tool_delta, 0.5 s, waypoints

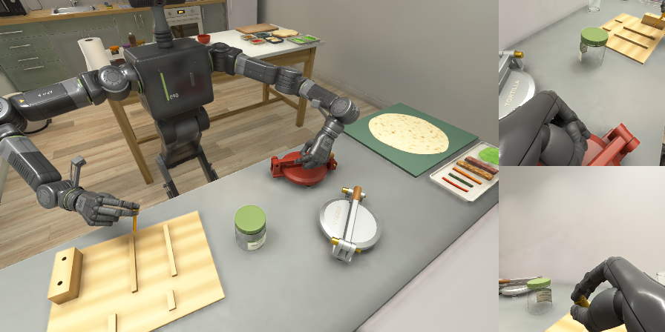R -318 504 379, 88 46 11, 41 -61 -68, 8, tips 15 34 124, 23 52 125, 6 62 125, -10 43 56, -22 42 51. L 164 543 609, -53 80 27, 18 -21 96, 0, tips 21 -44 80, 17 -48 124, 6 -44 74, -10 -40 66, -22 -38 60. Base. Camera 1593, -1 68 73, 100 1 0

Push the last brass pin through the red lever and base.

R625452643527486454492t501512496i499497499m500491496r500500500l501499500 L500499500500500500500t501499501i500500500m500500500r500500500l500500500 B500500500
